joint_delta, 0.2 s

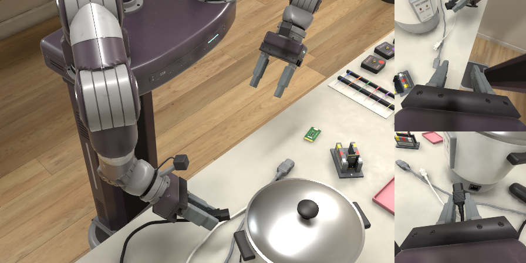R joints 36 51 52 104 -53 -70 133, 366 -201 86, 72 41 -56, 64 -71 30, 25. L joints 23 35 25 133 -94 -41 160, 277 122 183, 6 -68 -73, -100 -7 -1, 55. Torso joints 794. Base. Camera 752 -702 976, -45 54 -71, 77 64 0

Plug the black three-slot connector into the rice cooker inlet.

R497495469511526549591475 B500500500
